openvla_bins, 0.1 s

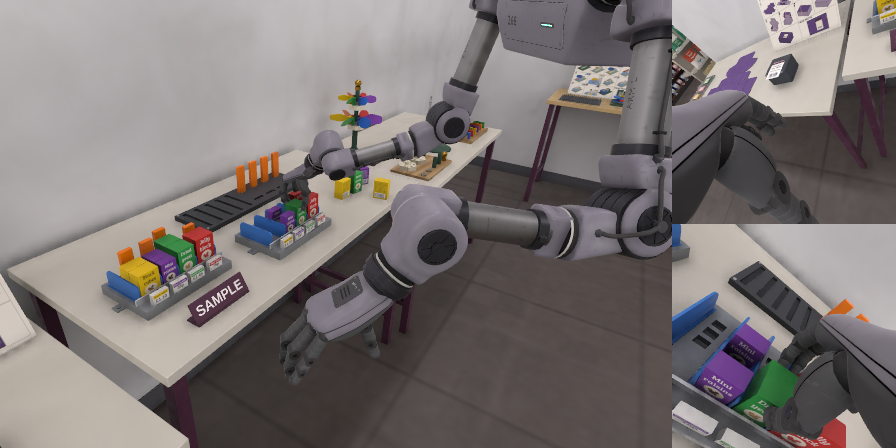R -121 -59 1287, -3 87 49, -85 -28 45, 40, tips 14 19 124, 23 73 125, 5 73 125, -12 43 55, -28 41 51. L -5 179 596, -4 88 47, 99 -3 14, 96, tips 15 12 123, 26 -105 124, 5 -106 125, -16 -106 122, -40 -102 103. Base. Camera 660, 4 -88 -47

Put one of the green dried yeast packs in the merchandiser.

128 128 128 128 128 128 111 128 127 128 128 129 128 128 129 128 128 128 128 128 128 128 128 128 128 128 128 128 255 128 128 128 128 128 128 128 128 128 128 128 128 128 128 128 128 128 128
